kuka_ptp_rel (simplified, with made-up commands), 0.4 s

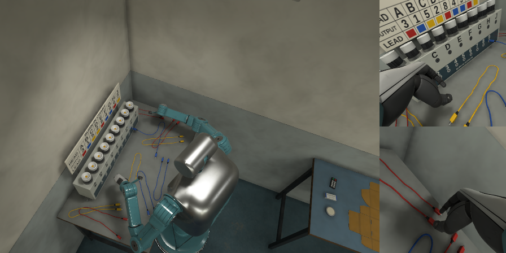R joints 55 30 -48 59 15 -80 82, 609 -393 56, 0 1 -100, 49 -87 0, 13, tips 15 27 124, 15 67 125, 7 43 74. L joints 6 29 -15 135 18 -82 47, 416 186 135, 9 -31 -95, -99 -15 -5, 12, tips 15 -28 124, 15 -66 125, 6 -44 74. Torso joints 349. Base. Camera -113 547 1726, 25 -50 -83, -78 -61 14

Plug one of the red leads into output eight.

R: PTP_REL {A1 -0.27, A2 -2.59, A3 -2.63, A4 -7.39, A5 -0.39, A6 6.23, A7 1.90}
R: GRIP(6.1)
R: SET_thumb({thumb_x 0.4, thumb_y 4.7, thumb_z 0.0})
R: SET_index({index_x 0.4, index_y -4.7, index_z 0.4})
